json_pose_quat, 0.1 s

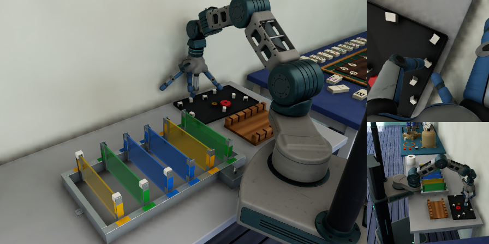R 572 -367 53, 5 5 -100, 66 -75 -1, 27, tips 0 -23 157, 124 0 138, 0 23 158, -124 0 138. Base. Camera 0 741 692, 40 -74 -54, -87 -49 2
{"arm": {"position": [0.572, -0.367, 0.053], "rotation": [0.014, -0.935, -0.353, -0.030], "gripper": 0.027, "thumb": [0.000, -0.023, 0.157], "index": [0.124, 0.000, 0.138], "middle": [0.000, 0.023, 0.158], "ring": [-0.124, 0.000, 0.138]}, "base": [0.000, 0.000, 0.000]}

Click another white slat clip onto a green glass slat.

{"arm": {"position": [0.571, -0.365, 0.050], "rotation": [0.015, -0.933, -0.357, -0.032], "index": [0.123, 0.000, 0.139], "middle": [0.000, 0.023, 0.157], "ring": [-0.124, 0.000, 0.139]}}
